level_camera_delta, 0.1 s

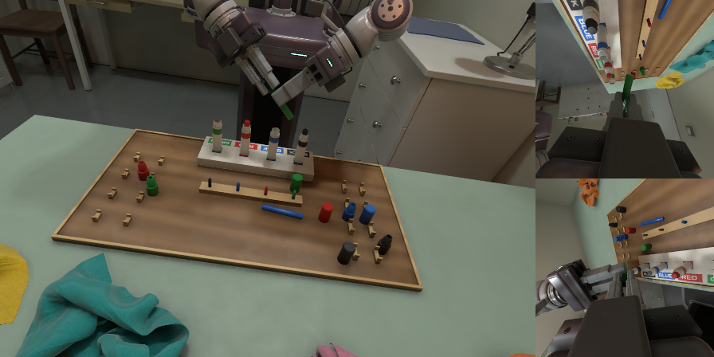R 31 241 546, 68 66 -33, -68 73 8, 11. L 57 257 536, -71 70 -5, -20 -26 -94, 12. Base. Camera 465, 8 66 75, 99 -12 0

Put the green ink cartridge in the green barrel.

R500500500500500500489 L500500500500500500516 B500500500
